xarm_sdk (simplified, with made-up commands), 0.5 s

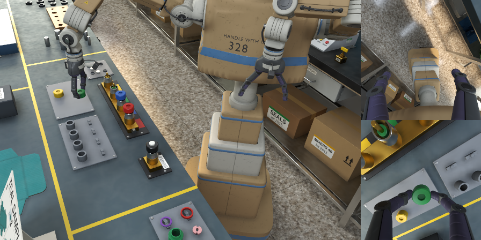R 230 -652 77, 1 -1 -100, 100 2 1, 33, tips 0 -24 146, 0 26 146. L 282 31 192, 0 0 -100, 0 -100 0, 126, tips 0 75 146, 0 -74 147. Base. Camera 1257 -131 828, -77 -9 -63, -15 99 4
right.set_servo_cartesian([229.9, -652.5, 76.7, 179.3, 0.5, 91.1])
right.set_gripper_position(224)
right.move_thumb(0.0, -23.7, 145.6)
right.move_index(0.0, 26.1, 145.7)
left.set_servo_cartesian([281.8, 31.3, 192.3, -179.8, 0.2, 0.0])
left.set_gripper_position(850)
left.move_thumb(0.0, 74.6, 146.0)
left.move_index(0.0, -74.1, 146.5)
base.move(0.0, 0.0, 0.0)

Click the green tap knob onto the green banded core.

right.set_servo_cartesian([166.8, -555.6, 120.8, 179.9, 0.1, 91.0])
right.set_gripper_position(125)
right.move_thumb(0.0, -7.2, 139.6)
right.move_index(0.0, 2.2, 137.8)
left.set_servo_cartesian([281.8, 31.5, 192.6, -179.9, 0.1, 0.0])
base.move(-0.1, -0.1, 0.0)
